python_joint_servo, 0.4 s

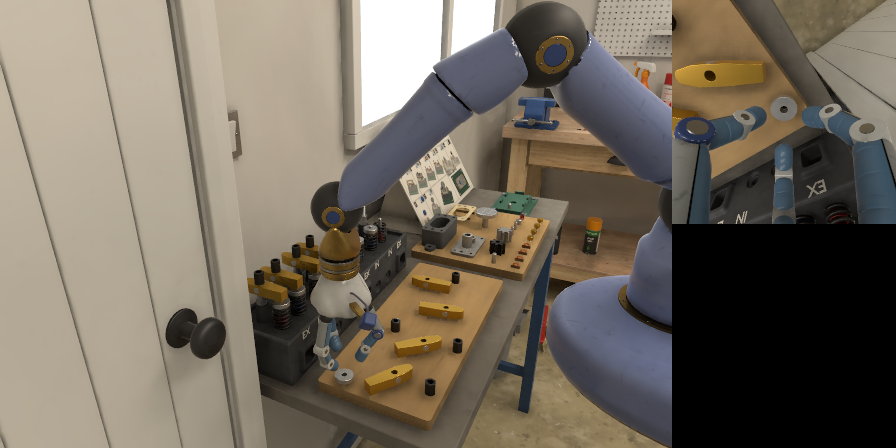R joints -38 44 -11 93 10 44 -3, 498 254 75, 0 -1 -100, 90 44 0, 37, tips 0 -26 146, 23 13 146, -23 13 147. Torso joints 579. Base. Camera 141 823 594, 49 -77 -40, -85 -52 -3
arm.servo_j([-0.661, 0.773, -0.188, 1.624, 0.180, 0.766, -0.057])
arm.gripper.move(0.037)
arm.move_thumb(0.000, -0.026, 0.146)
arm.move_index(0.023, 0.013, 0.146)
arm.move_middle(-0.023, 0.013, 0.147)
torso.move(0.579)
base.move(0.000, 0.000, 0.000)

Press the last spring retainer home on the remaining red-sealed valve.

arm.servo_j([-0.648, 0.845, -0.170, 1.623, 0.189, 0.693, -0.068])
arm.move_index(0.023, 0.014, 0.146)
